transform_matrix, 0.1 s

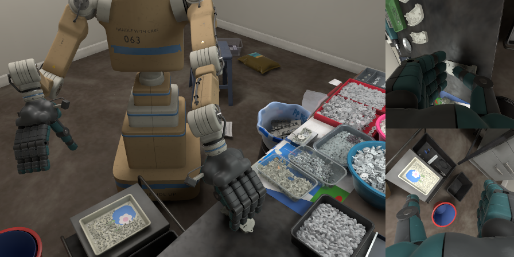R 643 -252 778, 43 22 -87, 89 -26 37, 156, tips 0 -96 181, 43 93 184, 14 93 184, -14 93 184, -43 93 184. L 866 321 768, 45 35 -82, -65 -51 -57, 15, tips 0 22 180, 43 -19 183, 14 -19 183, -14 -19 183, -43 -19 183. Camera 1357 188 1457, -78 1 -63, 1 100 0
right matrix: 0.147 0.890 0.431 0.643 0.940 -0.262 0.220 -0.252 0.309 0.373 -0.875 0.778; gripper: 0.156; thumb: 0.000 -0.096 0.181; index: 0.043 0.093 0.184; middle: 0.014 0.093 0.184; ring: -0.014 0.093 0.184; little: -0.043 0.093 0.184
left matrix: 0.616 -0.647 0.449 0.866 -0.788 -0.505 0.352 0.321 -0.001 -0.571 -0.821 0.768; gripper: 0.015; thumb: 0.000 0.022 0.180; index: 0.043 -0.019 0.183; middle: 0.014 -0.019 0.183; ring: -0.014 -0.019 0.183; little: -0.043 -0.019 0.183

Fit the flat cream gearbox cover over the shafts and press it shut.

right matrix: 0.147 0.890 0.431 0.643 0.940 -0.262 0.220 -0.252 0.308 0.372 -0.875 0.778
left matrix: 0.616 -0.647 0.449 0.866 -0.788 -0.505 0.352 0.321 -0.001 -0.571 -0.821 0.766
